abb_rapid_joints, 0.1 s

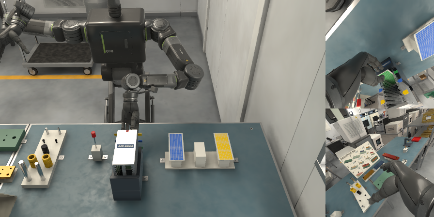R joints 88 102 -38 136 -104 83 -63, 377 -396 343, 69 36 -62, 44 -90 -2, 96, tips 15 -12 123, 21 106 124, 4 106 125, -13 107 122, -28 104 102. L joints 74 29 -71 104 34 -85 -112, 607 102 98, 98 -1 -18, 18 1 98, 16, tips 13 -32 124, 21 -62 125, 4 -63 126, -13 -63 122, -27 -66 109. Torso joints 228. Base. Camera 1498 210 966, -77 1 -64, 2 100 -1
T_ROB_R: MoveAbsJ [87.9,101.7,-38.0,136.3,-103.6,82.8,-62.6], vmax, fine, tool0;
T_ROB_R: g_MoveTo 96.0;
T_ROB_R: Set_thumb [14.9,-12.0,123.1];
T_ROB_R: Set_index [21.1,105.6,124.2];
T_ROB_R: Set_middle [3.9,106.3,125.3];
T_ROB_R: Set_ring [-12.6,106.7,121.6];
T_ROB_R: Set_little [-28.2,104.4,102.2];
T_ROB_L: MoveAbsJ [74.1,28.8,-70.9,104.3,33.6,-85.5,-112.4], vmax, fine, tool0;
T_ROB_L: g_MoveTo 15.5;
T_ROB_L: Set_thumb [12.7,-31.8,124.3];
T_ROB_L: Set_index [21.1,-62.0,125.3];
T_ROB_L: Set_middle [3.6,-62.6,125.8];
T_ROB_L: Set_ring [-12.8,-62.6,122.0];
T_ROB_L: Set_little [-27.4,-66.2,109.4];
Set_torso [227.5];
Set_base [0.0,0.0,0.0];

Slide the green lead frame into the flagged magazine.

T_ROB_R: MoveAbsJ [87.9,101.6,-38.0,136.3,-103.7,82.9,-62.6], vmax, fine, tool0;
T_ROB_L: MoveAbsJ [77.0,26.4,-69.4,97.8,40.9,-87.1,-117.2], vmax, fine, tool0;
T_ROB_L: g_MoveTo 16.0;
T_ROB_L: Set_thumb [12.7,-31.9,124.3];
T_ROB_L: Set_index [21.5,-62.6,124.8];
T_ROB_L: Set_middle [3.6,-63.0,125.8];
T_ROB_L: Set_ring [-12.0,-63.2,121.2];
T_ROB_L: Set_little [-27.9,-66.4,109.4];
Set_base [0.1,0.1,0.0];
